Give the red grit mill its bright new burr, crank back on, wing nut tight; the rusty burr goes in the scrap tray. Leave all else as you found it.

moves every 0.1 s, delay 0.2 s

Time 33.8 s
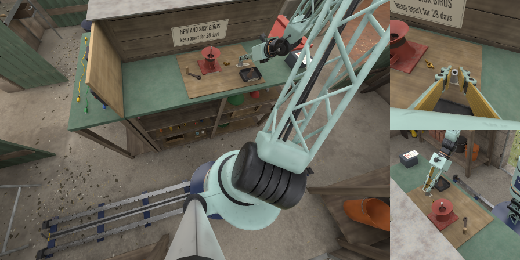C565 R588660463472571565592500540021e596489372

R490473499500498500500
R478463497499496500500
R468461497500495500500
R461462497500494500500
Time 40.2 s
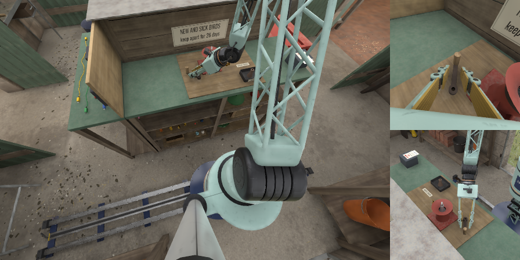C565 R498667436439571535550500586039e549491385

R500500500500500500462
hold
hold
hold
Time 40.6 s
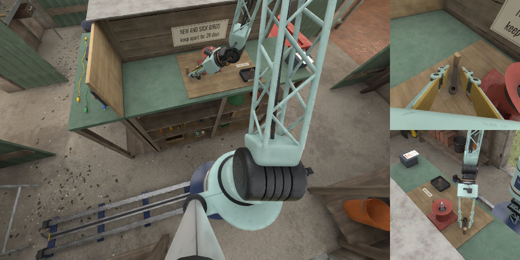C565 R498667436439571536550500586037e549491384

hold
hold
R500498500
R500488500500499500500
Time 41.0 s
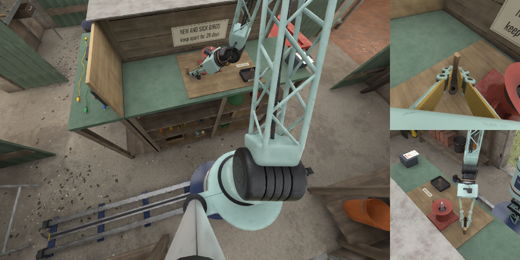C565 R498667436439571536550500586015e549490384

R501474501500498501500
R503461504500496501500
R506454508501494501500
R509452513501493502500
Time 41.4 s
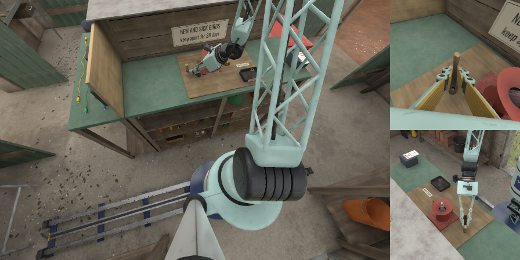C565 R499660436438571535549500587015e550486381

R512454518501493503500
R516460524500492503500
R520465528501492503500
R523469533502493503500
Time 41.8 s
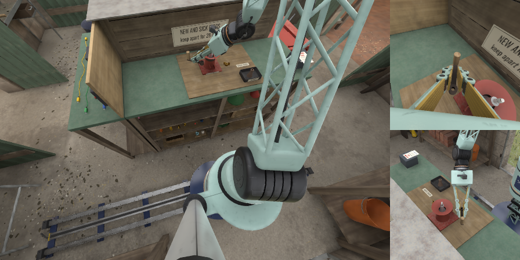C565 R503640442434570529540500592015e554475369

R524473534502494503500
R523478534501495502500
R521484532501496502500
R514496522502498502500
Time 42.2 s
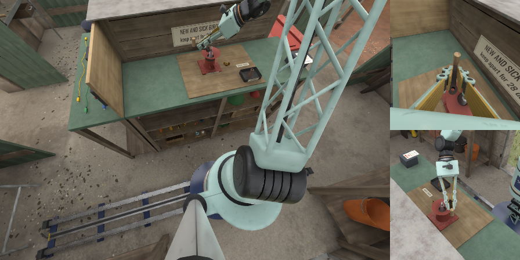C565 R513628455430568521529501596015e561475368

R506505511
R500506502
R500503499
hold
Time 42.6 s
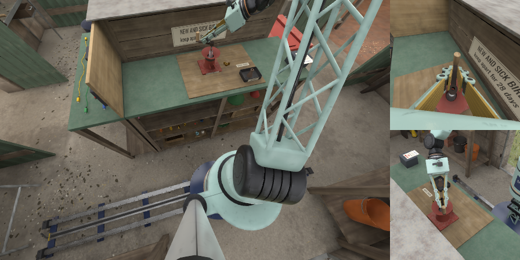C565 R518627463428566519526500597015e566480373

R500500500
R500501500
R500506500
R500511500
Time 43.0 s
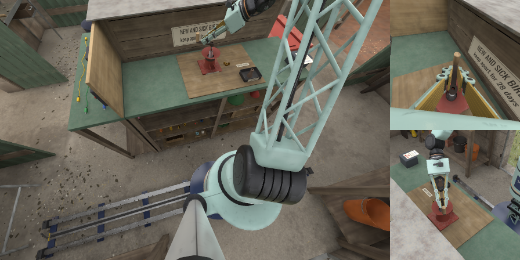C565 R518627463428567520527500596015e566479372

R500517501
R500518500500500499500
R499516500499500496500
R498512500498500493500
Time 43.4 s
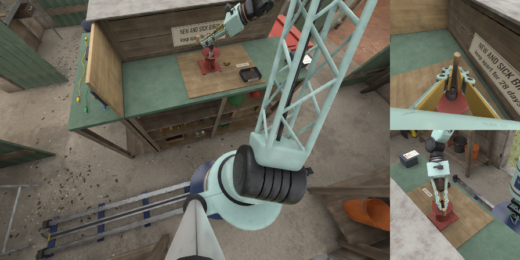C565 R518632463428566520526500596015e566482375

R499508500498500494500
hold
R500508500
hold
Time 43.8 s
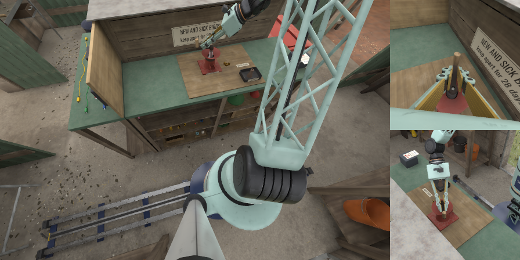C565 R518634463433572518526500597015e564482376

R500507500500500499500
R501502500501500505500
R502497500503500511500
R502495500502500510500
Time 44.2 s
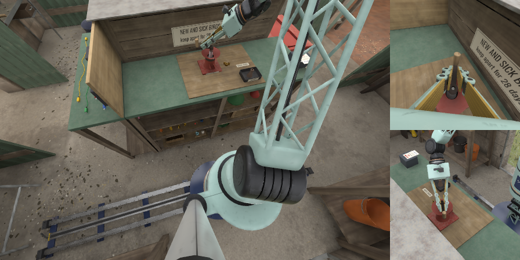C565 R518634463431570519526500596015e564482376

hold
hold
hold
R500502500501500502500
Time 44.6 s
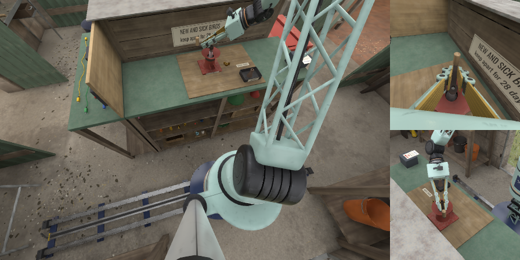C565 R518633463424562521526500596015e569485378

R501504500501500504500
R501507500501500504500
R501509500
R500506500500500501500
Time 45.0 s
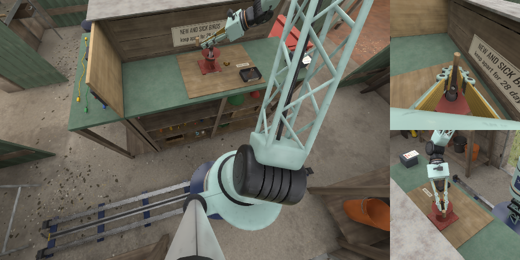C565 R518634463423560521526500596015e570486378

hold
hold
R500503500
R500505500
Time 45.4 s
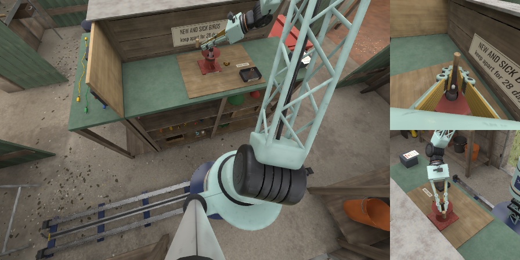C565 R518636463422559521526500596015e571489380

hold
hold
R500504500500499500521
hold
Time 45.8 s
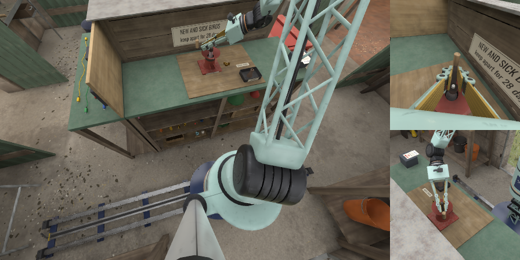C565 R518637463422559521527500596015e571489381

hold
R499501500
hold
hold
